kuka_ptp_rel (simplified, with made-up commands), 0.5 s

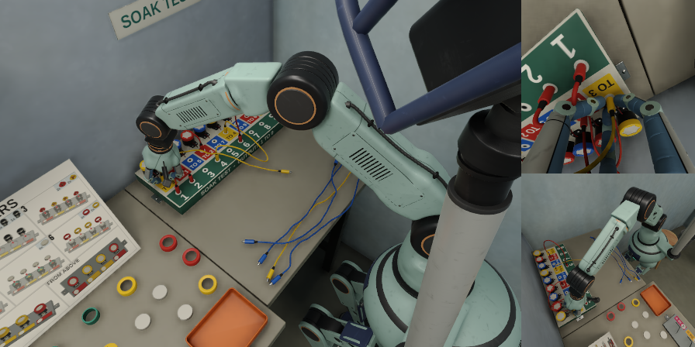R joints -19 37 72 -10 45 -3, 619 199 55, 26 2 -96, 86 46 24, 12, tips 0 -13 146, 15 9 147, -11 6 145. Torso joints 169. Base. Camera -1 489 781, 43 -49 -76, -77 -64 -3

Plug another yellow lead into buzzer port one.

PTP_REL {A1 0.13, A2 0.33, A3 -0.72, A4 0.71, A5 0.67, A6 -0.59}
GRIP(17.3)
SET_thumb({thumb_x 0.0, thumb_y 1.2, thumb_z -0.8})
SET_index({index_x -2.0, index_y -1.5, index_z -1.7})
SET_middle({middle_x 5.0, middle_y -3.0, middle_z -1.9})
